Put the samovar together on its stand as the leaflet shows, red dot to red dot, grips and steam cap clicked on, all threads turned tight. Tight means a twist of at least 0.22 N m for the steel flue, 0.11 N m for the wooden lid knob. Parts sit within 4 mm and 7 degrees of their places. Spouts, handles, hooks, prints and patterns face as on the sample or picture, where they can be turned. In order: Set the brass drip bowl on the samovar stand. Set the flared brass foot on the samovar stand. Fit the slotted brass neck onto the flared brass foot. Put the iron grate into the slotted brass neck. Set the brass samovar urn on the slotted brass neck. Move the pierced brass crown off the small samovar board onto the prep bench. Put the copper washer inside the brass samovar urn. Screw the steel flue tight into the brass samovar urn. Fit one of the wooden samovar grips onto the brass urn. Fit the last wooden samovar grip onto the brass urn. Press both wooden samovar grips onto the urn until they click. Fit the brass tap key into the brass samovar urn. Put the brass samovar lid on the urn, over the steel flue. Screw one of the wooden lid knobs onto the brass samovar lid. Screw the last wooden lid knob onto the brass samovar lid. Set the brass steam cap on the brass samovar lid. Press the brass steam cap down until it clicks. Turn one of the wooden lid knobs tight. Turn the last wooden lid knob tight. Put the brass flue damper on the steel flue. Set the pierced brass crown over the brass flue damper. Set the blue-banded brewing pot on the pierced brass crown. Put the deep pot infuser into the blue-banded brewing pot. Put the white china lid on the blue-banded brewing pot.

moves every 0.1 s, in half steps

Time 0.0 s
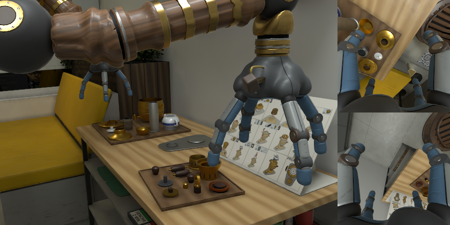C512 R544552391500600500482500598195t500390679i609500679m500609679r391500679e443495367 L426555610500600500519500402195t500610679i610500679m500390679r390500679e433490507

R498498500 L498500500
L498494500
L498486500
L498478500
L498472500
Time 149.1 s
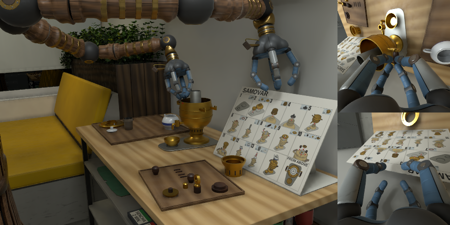C512 R596540529514594468530526592064t500458679i542500679m500542679r458500679e516475473 L515561618521586454410536526014t500517679i517500679m500483679r483500679e396508662

R488536493e499518504
R488538495e497520505
R488536495e500520510
R490528494
R495512495
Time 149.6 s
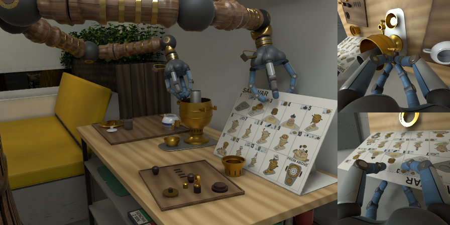C512 R594549528514594468530527592064t500458679i542500679m500542679r458500679e516479470 L515561618521586454410536526014t500517679i517500679m500483679r483500679e396508662

hold
R496498499
Rt500506500i494500500m500495500r505500500
Rt500512500i489500500m500489500r511500500
Rt500512500i488500500m500488500r511500500
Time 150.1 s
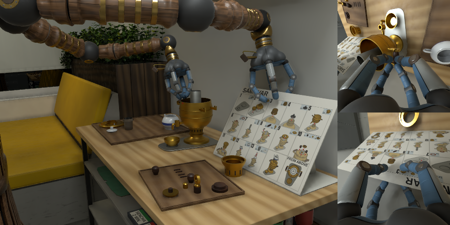C512 R594549528514594468530526592049t500467679i535500679m500535679r465500679e516480469 L515561618521586454410536526014t500517679i517500679m500483679r483500679e396507662

Rt500513500i487500500m500488500r512500500
Rt500513500i487500500m500488500r512500500
Rt500513500i487500500m500488500r512500500
Rt500506500m500487500r513500500
Rt500506500i501501499m500494500r506500500
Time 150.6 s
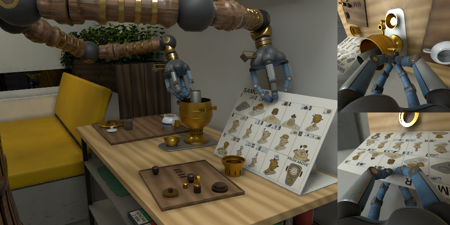C512 R593549528514594469530526592015t500483679i520499680m500518680r481500680e516480469 L515561618521586454410536526014t500517679i517500679m500483679r483500679e396507661

Rt500502499i500501498m500496499r502500499
Rt500504498i492501496m500496497r505500496
Rt500506496i485501494m500491494r510500494
Rt500509495i481501492m500487492r515499492
Ri485502493
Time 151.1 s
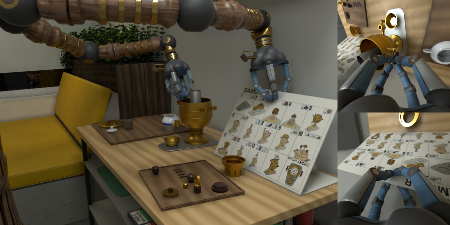C512 R594550528513594468530527592005t500489677i515497677m499514677r484502678e516480470 L515561618521586454410536526014t500517679i517500679m500483679r483500679e396507662

Rt500505497i488504494
Ri490505494
Rt500505497i490506495r512496493
hold
Ri490507495
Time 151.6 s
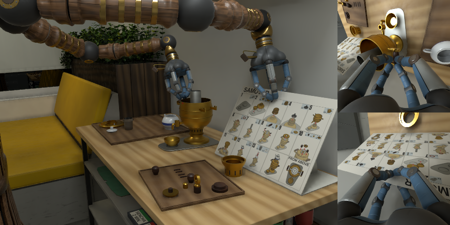C512 R594549528513594468530527592004t500489676i514496677m499513677r485502678e516479470 L515561618521586454410536526014t500517679i517500679m500483679r483500679e396507662

hold
Ri490508495
hold
Ri490509495r512495493
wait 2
R516500461i491510495
R535498424
R545498405m501488493r512494493
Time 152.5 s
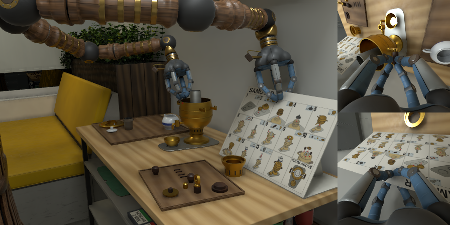C512 R597549520513594468529527592005t500490676i514497677m498514677r484502678e516480465 L515561619521586454410536526014t500517679i517500679m500483679r483500679e396508662

R544498407i491510495e503496469
R539498415t500503498i493509496m503489494r510494494e502494475
R536498426t500502499i496507498m504491495r509494495
R529498440
R521496450500500498500r509495495
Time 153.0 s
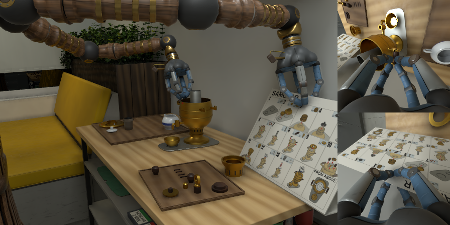C512 R608549498513594469530527592006t500489676i514499677m497515678r484501678e516479456 L515561618521586454410536526014t500517679i517500679m500483679r483500679e396507661

R516496463m505491495
R510498473
R504498483
R502498489t499503498m506490494r510495494 Lr500499501
Rt499504497i494506497m506489493r512495493
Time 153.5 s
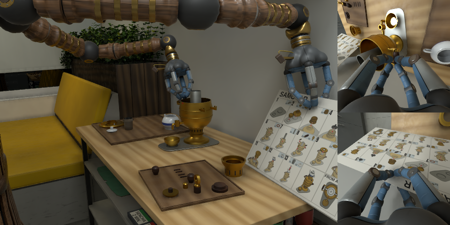C512 R612549491513594468530527591006t500489676i514499677m497515678r484501678e516479454 L515561618521586454410536526014t500517679i517500679m500483679r483500679e396507661

R498498499t499505497i493506496m506487492r513496492
Rt499506497i492507496
Rt499503499i497506499m507491495r509496495 Lr499500500
Rt499504498i495506498m507490494r510495494
Rt498505497i494506497m507488493r512495493
Rt498506496i492506495m507486491r514496492
Rt498506496i493506496
Rt498506496m508487492 L498496500
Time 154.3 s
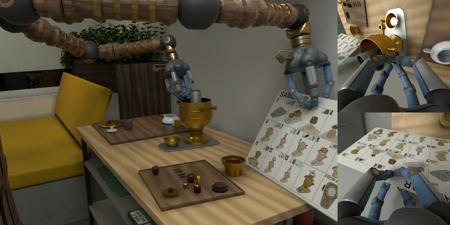C512 R612549491512594468530527591006t500489676i514499677m497515677r484502678e516479454 L516561618521586454410536526014t500517679i517500679m500483679r484500679e396507661

R496496499t498506496 L493486506r498500501
R493494497500498500500t498506496 L491470512502500500500t500503500i503500500m500497500r496500500
R491494496499498502500t498506496r513496492 L491450514504498499500t500508500i508500500m500492500r492500500
R491494498499500502500t498506497m508488493 L496436507504498501500t500510500i510500500m500490500r491500500e512458509
R489492498499500504500t498506497r512496493 L516444474506500501500t500507500e536458498
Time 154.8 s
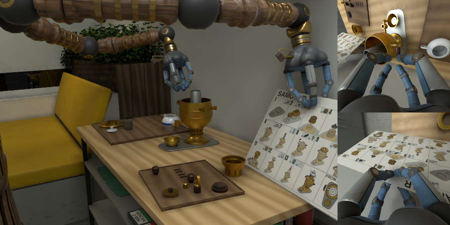C512 R610548491510594467529529591005t500489676i514499677m498514677r485502677e516478455 L515549621522588457410535526030t500526679i524500679m500476678r476500679e395501664

R489492496497498505500t498506497m508487492 L539460437510500500500r496500500e561464481
R490492494497498505500t498506496i493506496 L552476416512498499500e575468470
R490492492497500507500t498504498i495506498m507489494r509496495 L555482413512498499500e576470464
R488492495497500507500t498505497i493506496m507488493r510496494 L553486411512498499500e578472457
R485492497499500504500t498504497i495505497m506489493r508496495 L552486414512498499500e579474451
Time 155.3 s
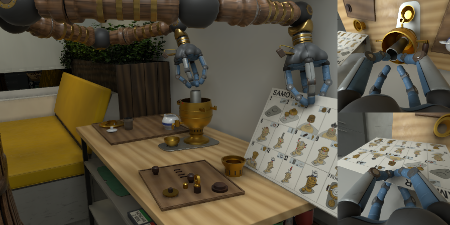C512 R608547490504594465527533590005t500490676i514500677m499514677r486502677e516478458 L528544600522592467410532528035t500527679i527500679m500473679r473500679e413492656

R485490497499500504500t498503498m506491494r506496496 L550486414514498497500e578472447
R486490495497498507500t498504498i494504497m506490494r507496496 L552486416514496497500e578470440
R487492497497498507500t498505497i493504496m506489493r508497495 L552486416514496497500e580474432
R485492497497500507500t498506497i492504496m505488493r509497495 L552486416514498497500e577472426
R487492497497500507500t498506496 L552494414514498499500e573474419
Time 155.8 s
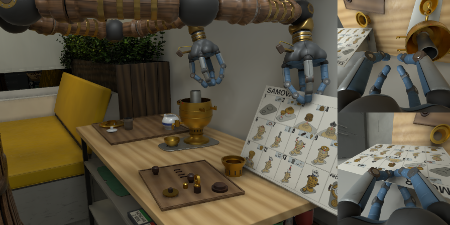C512 R605546489498593463524537590004t500490676i514500677m500513676r486501676e516477460 L545541575524595481409529530035t500527679i527500679m500473679r473500679e434483640

R487494497497500505500t498506497i492503496 L550502416516496498500e571480411
R487494499499500504500t498506497 L547520421516496496500e567492408
R487494499499500504500t498506497 L545538428514498497500e556504409
Rt498506496r508497496 L535562440514498497500e546518415
R490496500499500502500t498506496m504489494 L527580457514498497500e535530424
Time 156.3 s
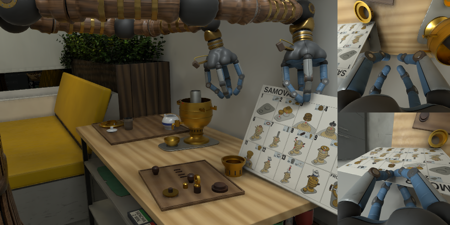C512 R604545488494592462523539589004t500490676i513500677m500513676r486502676e516476462 L558552555525597495409525532035t500527679i527500679m500473679r473500679e450481616

Rt498506496 L514592474514498497500e526538436
Rt498506496 L505598488514498497500e515544449
Rt498507496i492502496 L501600496514498497500e508548455
Rt498507496 L498600500512498497500e504552458
Rt498507496 L495602503512498497500e504550458
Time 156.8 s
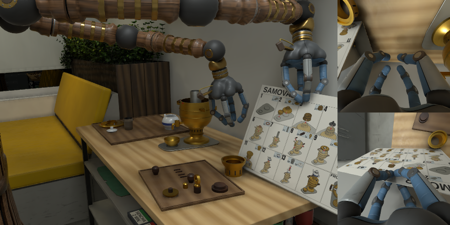C512 R603545488494592461523539589004t500490676i513500677m500513676r486502676e516476463 L561579552526596507408523533035t500527679i527500679m500473679r473500679e454492603

Rt498507496 L495600503510498498500e503548454
Rt498507496m503489494r507498496 L497588505508498498500e503546452
Rt498507496i492502495 L499578504506498499500e501542452
Rt498507496 L501562504503498497500
Rt498507496 L502548508503500497500
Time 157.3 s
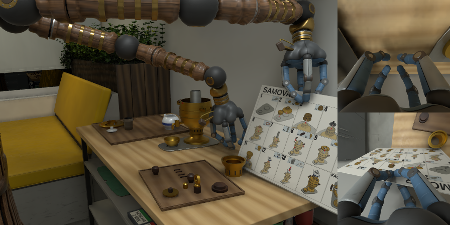C512 R603545488494592461523539589003t500490676i513500677m500513676r486502676e516476463 L562601553527595513408522533035t500527679i527500679m500473679r473500679e454502592

Rt498507496 L503534505
Rt498507496 L501522506500500500500
Rt498507496r507497497 L499510502
Rt498507496i493501496
Rt498507496
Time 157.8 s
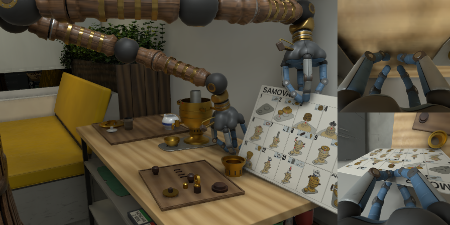C512 R603545488494592461523539589003t500490676i513500677m500513677r486502677e516476463 L563606553527595514408521533034t500527679i527500679m500473679r473500679e454506589

Rt498507496m502489494
Rt498507496
Rt498507496
Rt498507496
Rt498507496
Rt498507496
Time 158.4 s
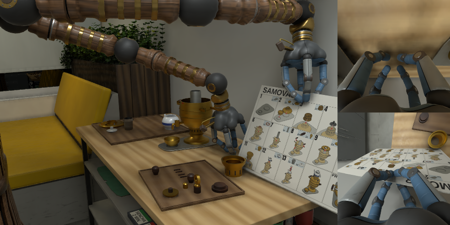C512 R603545488494592461523539589003t500490676i513500677m500513677r486502677e516476463 L563606553527595514408522533034t500527679i527500679m500473679r473500679e454506589

Rt498507495r506497497
Rt498507495 Lt500501501
Rt498507495
Rt498507496
Rt498507496i493501496
Rt498507496
Rt498508495m501490494
R494496501t498512493i487501492m501484490r512498493 Lt500502500
R491494506498504499500t498513492i485501491m501482489r514498492
R490490511497506497500t498513491m501482488
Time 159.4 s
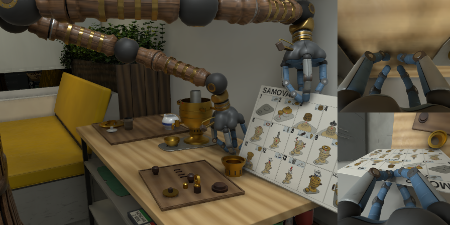C512 R603545488493592461524540589002t500490676i513500677m500513676r487502677e516476464 L563606553527595514408521533035t500527679i527500679m500473679r473500679e454506589

R487488513495504495500t498512491r514497492
R485486516494504493500t498513491
R484484520492504494500t498513491r513497492
R485482522492504494500t498513491m501483489
R483484525492504494500t498513491 Lt500501501
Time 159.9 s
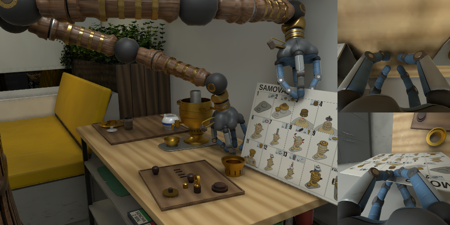C512 R601542493497590456530543585002t500490675i512499677m500512676r487502676e516475464 L563606553527595514408522533035t500528679i527500679m500473679r473500679e454506589

R483484523490504494500t498513491e497494538
R485484522491502496500t498513491e496490542
R486484520491502496500t498513491
R486486518493500496500t498514491
R484488518493500497500t498514491
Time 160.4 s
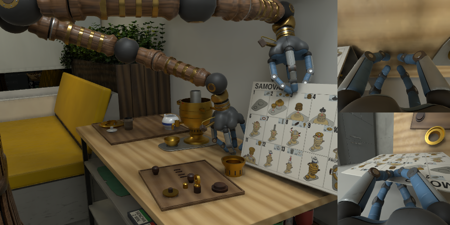C512 R598539499500586449534548581002t500490675i512499677m500512676r487502676e516473468 L563606553527595514408521533035t500527679i527500679m500473679r473500679e454506589

R486488518493500497500t498514491 L496498501
R486488520493500496500t498514490r513496492
R486488518493500496500t498514490m500484490
R487488515493500497500t498514490
R487490515493500497500t498514490
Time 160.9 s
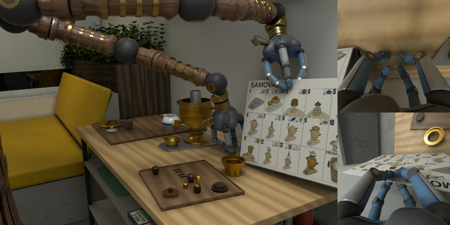C512 R596537503502583444535552578002t500490675i512499677m500512676r487502676e516473472 L563606553527595514408521533035t500527679i527500679m500473679r473500679e454506589

R487490515493500496500t498514490
R487490513t498514490
R487490513495500497500t498514490
R487492513493500497500t498514490i487501492
R489492513493500497500t498514490
